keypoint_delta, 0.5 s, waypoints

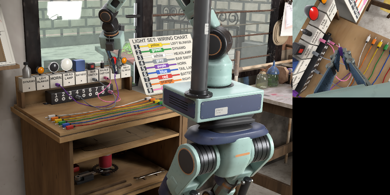R -130 367 1847, 8 91 42, 98 0 -19, 12. Camera 530, 0 26 97, 100 -1 0

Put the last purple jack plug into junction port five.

R451493481458501481433501507
